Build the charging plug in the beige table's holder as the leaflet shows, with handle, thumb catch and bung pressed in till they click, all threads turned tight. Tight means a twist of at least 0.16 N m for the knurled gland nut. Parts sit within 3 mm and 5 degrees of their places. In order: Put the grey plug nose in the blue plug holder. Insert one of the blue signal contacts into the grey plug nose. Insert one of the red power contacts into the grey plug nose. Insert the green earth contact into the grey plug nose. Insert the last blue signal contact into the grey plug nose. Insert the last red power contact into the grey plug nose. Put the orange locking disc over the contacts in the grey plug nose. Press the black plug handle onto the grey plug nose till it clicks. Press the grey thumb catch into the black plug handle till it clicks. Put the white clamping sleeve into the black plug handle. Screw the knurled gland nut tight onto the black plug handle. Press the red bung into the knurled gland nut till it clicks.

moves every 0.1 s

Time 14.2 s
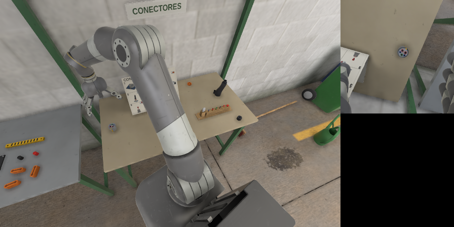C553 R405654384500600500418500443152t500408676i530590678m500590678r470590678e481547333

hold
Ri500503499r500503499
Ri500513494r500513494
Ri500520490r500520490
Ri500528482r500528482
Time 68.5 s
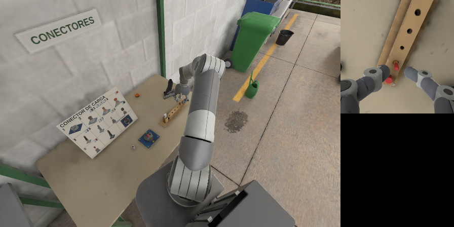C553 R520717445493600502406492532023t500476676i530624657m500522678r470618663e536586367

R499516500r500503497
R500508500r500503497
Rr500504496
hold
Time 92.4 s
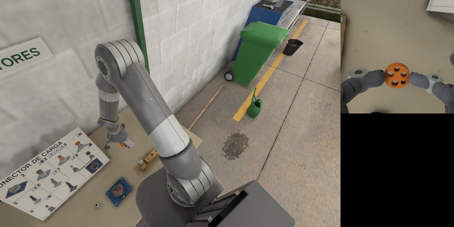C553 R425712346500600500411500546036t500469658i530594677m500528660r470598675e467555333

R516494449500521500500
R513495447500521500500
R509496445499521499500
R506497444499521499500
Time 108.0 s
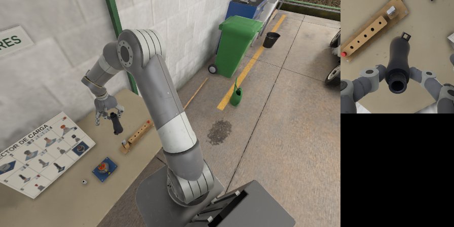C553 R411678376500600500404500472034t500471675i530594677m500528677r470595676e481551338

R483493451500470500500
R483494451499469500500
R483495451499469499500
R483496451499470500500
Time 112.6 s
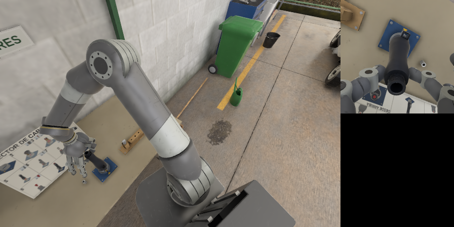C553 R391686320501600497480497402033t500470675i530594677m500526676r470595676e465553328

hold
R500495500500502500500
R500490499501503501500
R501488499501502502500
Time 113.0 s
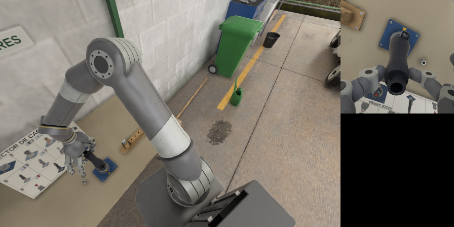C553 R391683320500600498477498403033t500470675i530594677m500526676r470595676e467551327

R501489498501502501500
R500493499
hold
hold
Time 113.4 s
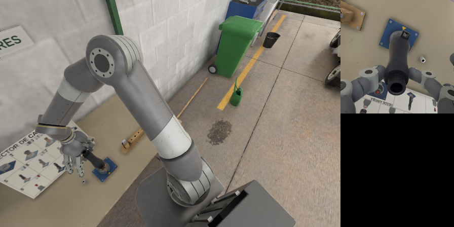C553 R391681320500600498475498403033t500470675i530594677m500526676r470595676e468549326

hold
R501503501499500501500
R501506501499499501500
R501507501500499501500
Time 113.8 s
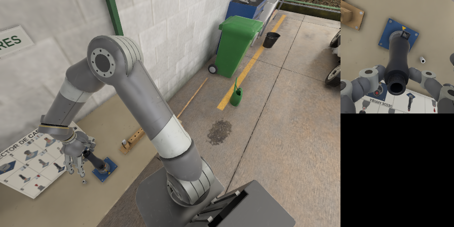C553 R391683320499600498476497403033t500470675i530594677m500526676r470595676e468550327

R501507500
R500507499
R500506500
R500506501
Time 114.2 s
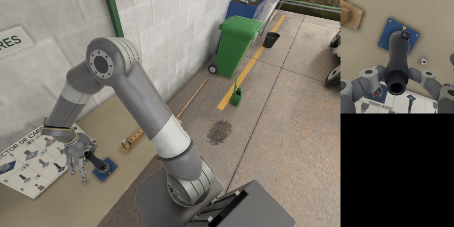C553 R392686320498600498476498403033t500470675i530594677m500526676r470595676e467551327

R501505501
R501504500
R500504499
R500503499
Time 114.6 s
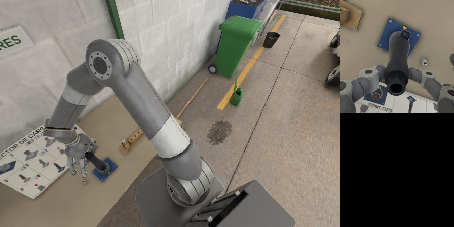C553 R391688320498600498476498403033t500470675i530594677m500526676r470595676e466552328

R501503500
R502503500
hold
R501503499
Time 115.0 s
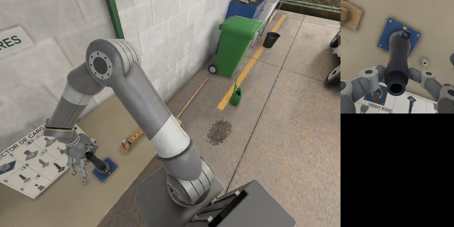C553 R391688320498600498476497403033t500470675i530594677m500526676r470595676e466552328

hold
R502503499
R502504499e500503503
R503505498
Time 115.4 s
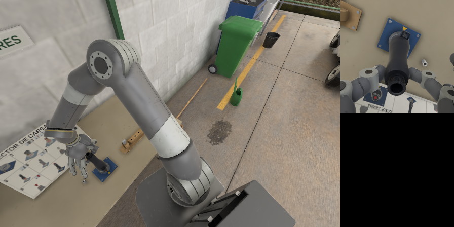C553 R392689319498600498476498403033t500470675i530594677m500526676r470595676e465552329

R504507498t500534486m500450472
R504510498
R504512498t500535485m500451474
R505514497
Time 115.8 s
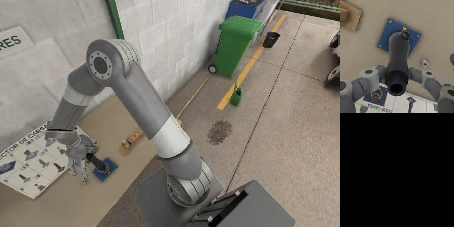C553 R392689319497600499477498403033t500470674i530594677m500526676r470595676e465552328

R505515497
R505516498
hold
hold
R505516497
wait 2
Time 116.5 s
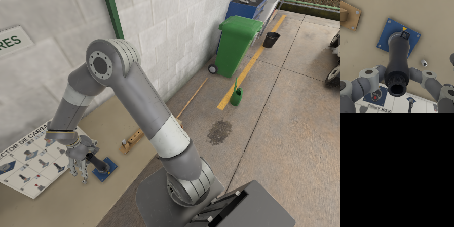C553 R392689319497600499476498403033t500471674i530594677m500527675r470595676e465552328

hold
R501508500
R498501503
R498497503
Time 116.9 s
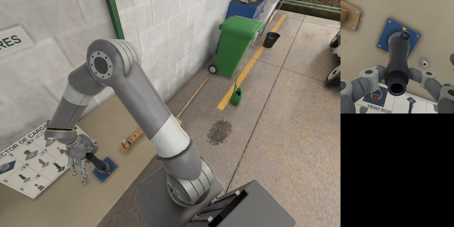C553 R392689319498600498476497403033t500470674i530594677m500526676r470595676e466552329

R500493501
R500491501
R500493501
hold
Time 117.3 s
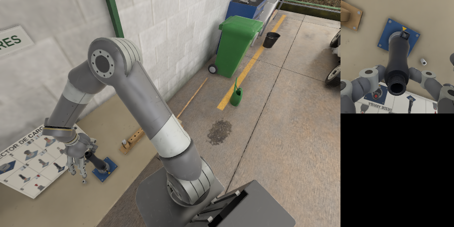C553 R392686320498600498476497403033t500470674i530594677m500526676r470595676e467552328

R500499500
hold
hold
R500503500
R500507500
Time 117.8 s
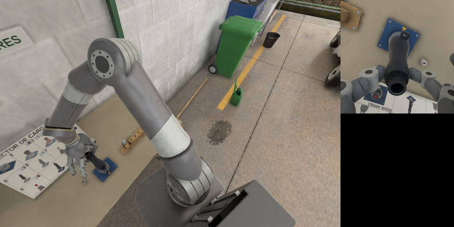C553 R392687319498600497476497403033t500470674i530594677m500526676r470595676e466552328

R500506500
R500503501
R501501501
hold
hold
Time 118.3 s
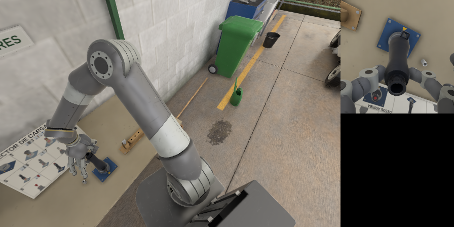C553 R392689320498600497476497403033t500470674i530594677m500526676r470595676e466553329

hold
Rt500518494m500473490
R500501500t500501500m500499500
Rt500499500m500501500
Rt500497500m500502500
Rt500496500m500502500
Rt500494500i500509496m500505500r500509496
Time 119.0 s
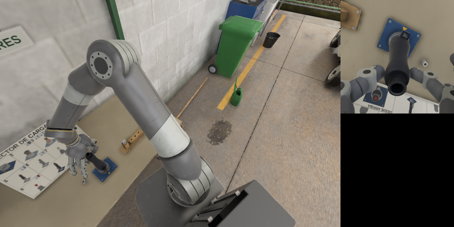C553 R392689320498600498476497403041t500466675i530595677m500530677r470595676e465553329

Rt500494501i500517491m500506501r500519490
Rt500496501i500518489r500520489
Ri500515490m500503501r500516489
Ri500513490r500511491
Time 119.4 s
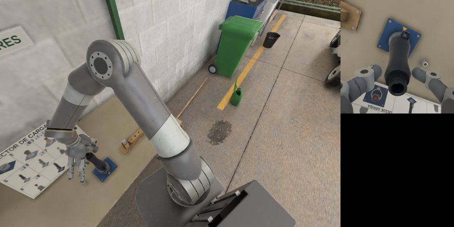C553 R392689320498600498476498403051t500462676i530614665m500536678r470616664e465553329

Ri500512491r500505496
Rr500508493
R500496500i500505496r500508493
R500489500r500505496
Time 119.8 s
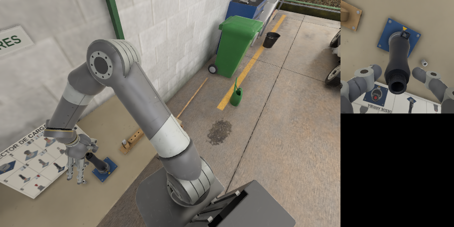C553 R392688319498600498476498403051t500462676i530625657m500536678r470620661e466552328

R501481500r500505496
R501473500r500504496
R503472502500501500500
R506476507500502502500r500502498
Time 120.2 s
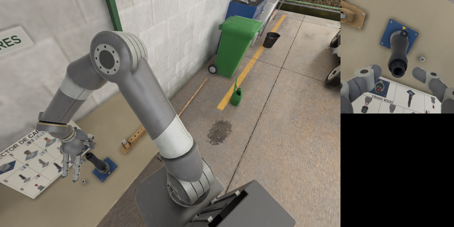C553 R393677320497600498476498403051t500462676i530625657m500536678r470621660e471547326

R515479515500505504500
R529482527501507506500
R538487535501509507500r500504496
R541494539501509507500
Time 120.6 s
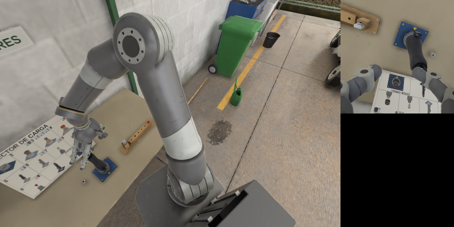C553 R405670333487599501465496407051t500462676i530625657m500536678r470622660e486538323

R540502539502509507500
R538510538502510507500r500504496
R535519535503509507500
R530529531503509507500
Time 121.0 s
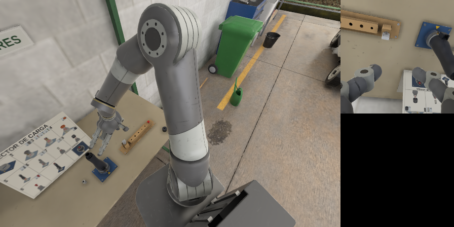C553 R422676350477597507452495412051t500462676i530625657m500536678r470622660e499535323

R520533522503508506500
R507530510502505504500
R499528501502503503500
R498527499502503502500
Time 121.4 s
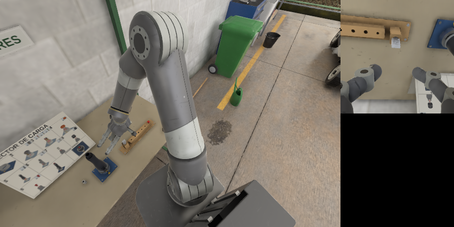C553 R425689354471595511446493416051t500462676i530625657m500536678r470622660e493538327

R498526499502503502500
R499526499502502502500
R498531499501502501500
R498536499501502501500
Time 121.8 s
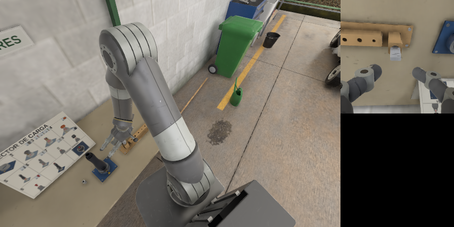C553 R424703354469594513443493418051t500462676i530625657m500536678r470622660e476544326

R499533500502501501500
R500524500
R501513500
R501504500
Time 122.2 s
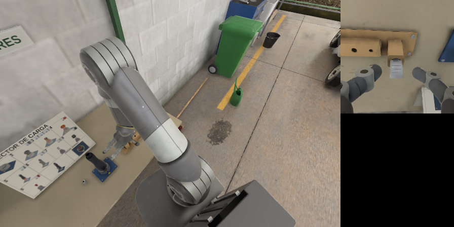C553 R424712354469594515443494418051t500462676i530625657m500536678r470622660e463552325

hold
hold
Rt500501500m500499500r500503497
R500501500t500505500m500496500
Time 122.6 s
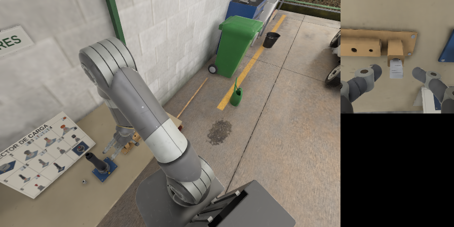C553 R424712354469594515443494418051t500462676i530625657m500536678r470621660e463552324

hold
Rt500505500m500496500
Rt500505500m500496500
Rt500505500m500496500
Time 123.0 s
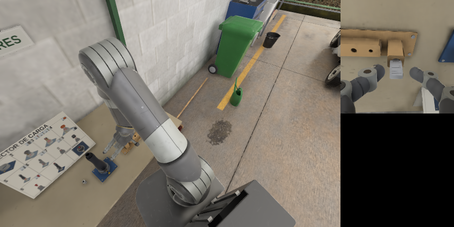C553 R424712354469594515443494418040t500468676i530625657m500531678r470621661e463552324

Rt500505500m500496500
Rt500505500m500496500
Rt500504500m500496500
Rt500504500m500496500
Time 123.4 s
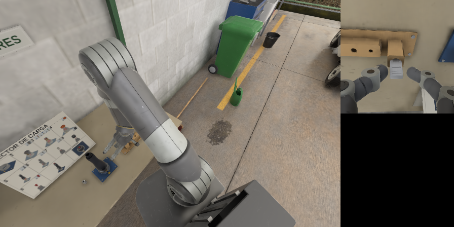C553 R424712354469594515443494418030t500473676i530625657m500526678r470621661e463552324

Rt500504500m500496500
Rt500504500m500496500
Rt500504500m500496500
Rt500504500m500496500
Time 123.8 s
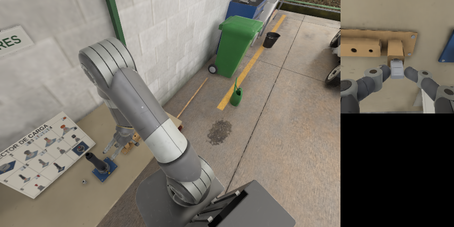C553 R424712354469594515443494418021t500477676i530625657m500521678r470621661e463552324

Rt500504500m500496500
R500499500t500499500m500501500
R500493500t500512495i500498502m500481492r500502498
R500486500t500525488i500495505m500463480r500499501
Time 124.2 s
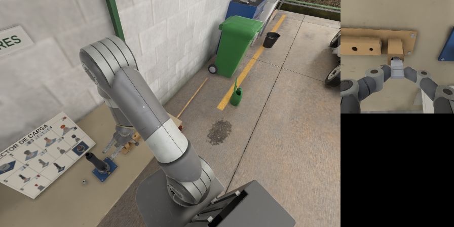C553 R424710354469594515443494418017t500479675i530624658m500519677r470620661e464551324

R501477499t500534481i500491508m500451469r500495504
R501471499t500533483i500491507m500453471r500493505
R500469497i500492506r500492506
R501470492i500492506r500492506
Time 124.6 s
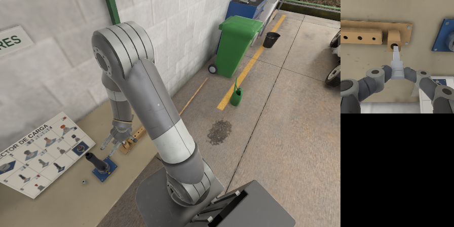C553 R424697352469594515443494418015t500480674i530614666m500518676r470612667e475542321

R507474477i500492505r500492505
R510477463i500492505r500495503
R505482457
R498487458i500494503r500497502
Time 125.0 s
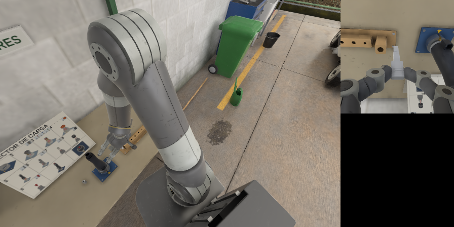C553 R427688337468594515442494418015t500480674i530605671m500518676r470606671e482533308

R491492462i500494503r500495502
R486495466
R483496469i500494503
R479498471i500495502r500495502
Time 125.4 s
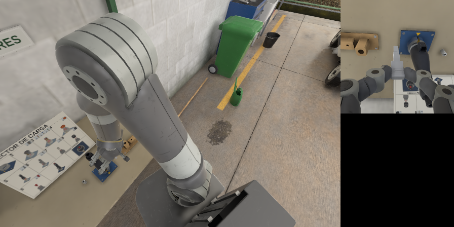C553 R420685322469594515443494418015t500480674i530599675m500518676r470601673e479531294

R474500473i500495502r500494503
R471502474
R470507479
R472512485
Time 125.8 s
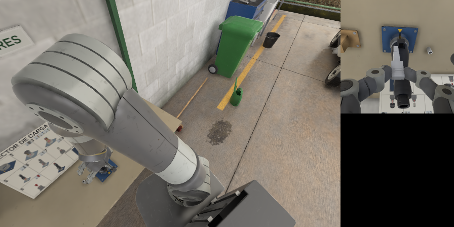C553 R407687311469594515442494419015t500480674i530595676m500518676r470595676e471533285

R480514494
R489512500
R496507502
hold
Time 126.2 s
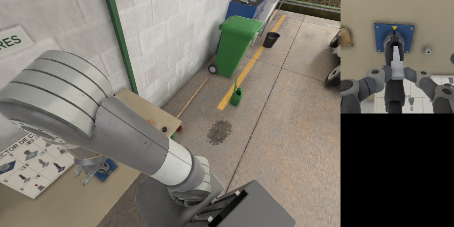C553 R403692311469594515442494418015t500480674i530595676m500518676r470595676e463537284

hold
hold
R502502503497500503500
R504503506494499505500
R504503507494499504500
